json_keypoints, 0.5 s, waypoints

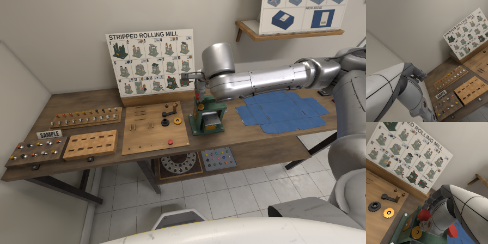R 570 -152 200, 0 -1 -100, 99 -11 0, 26, tips 15 28 134, 26 71 135, 7 70 135, -11 47 60. L 435 517 445, 0 0 -100, -100 0 0, 104, tips 9 10 133, 25 -112 135, 6 -113 135, -11 -113 131. Base. Head -9 51. Camera 129 -10 597, 61 -10 -78, -16 -99 0
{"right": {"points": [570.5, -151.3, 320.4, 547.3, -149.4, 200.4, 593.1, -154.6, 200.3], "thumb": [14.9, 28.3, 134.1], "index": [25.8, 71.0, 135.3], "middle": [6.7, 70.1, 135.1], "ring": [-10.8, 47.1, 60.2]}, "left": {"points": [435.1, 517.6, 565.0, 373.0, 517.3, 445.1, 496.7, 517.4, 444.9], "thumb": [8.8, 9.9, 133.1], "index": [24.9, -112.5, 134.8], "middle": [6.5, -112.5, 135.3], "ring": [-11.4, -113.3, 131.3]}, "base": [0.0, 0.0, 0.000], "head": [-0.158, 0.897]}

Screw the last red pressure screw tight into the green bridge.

{"right": {"points": [570.3, -150.5, 320.0, 554.3, -172.8, 200.3, 585.0, -130.4, 199.7], "thumb": [14.2, 24.9, 134.3], "index": [25.9, 75.3, 135.6], "middle": [6.6, 74.8, 135.5], "ring": [-10.8, 46.3, 60.6]}, "left": {"points": [435.0, 516.3, 565.5, 372.9, 516.3, 445.6, 496.6, 516.4, 445.4]}, "base": [0.1, 0.1, 0.000]}
